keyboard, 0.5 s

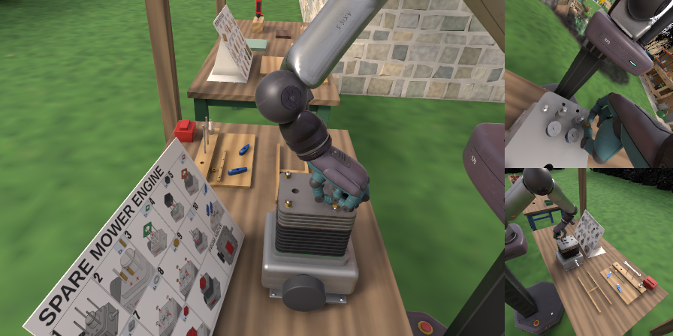R 163 409 446, 1 100 0, 97 -1 -23, 1, tips 17 35 106, 19 58 108, 7 44 65, -10 40 58, -21 40 53. Base. Camera 628, 1 59 81, 100 -3 0

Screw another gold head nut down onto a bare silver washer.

> d2 r1 q45 z5 thumb -2 -13 5 index -2 13 6 middle 0 0 2 ring 0 -1 2 little 0 -1 1
